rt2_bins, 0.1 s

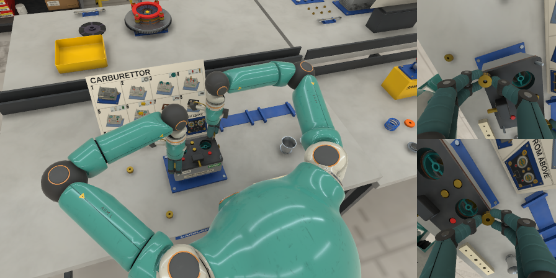R 428 -135 134, -1 0 -100, 64 -77 0, 13, tips 0 -15 145, 12 14 146, -12 15 146. L 392 39 130, 0 1 -100, 76 -65 -1, 12, tips 0 15 145, 12 -15 147, -12 -14 146. Base. Camera -35 287 932, 45 -40 -80, -60 -80 6

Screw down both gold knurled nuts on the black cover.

0 128 128 128 128 128 85 255 128 128 128 128 128 128 128 128 128 127 128 128 129 129 85 255 128 127 128 128 129 128 128 130 128 128 128 128
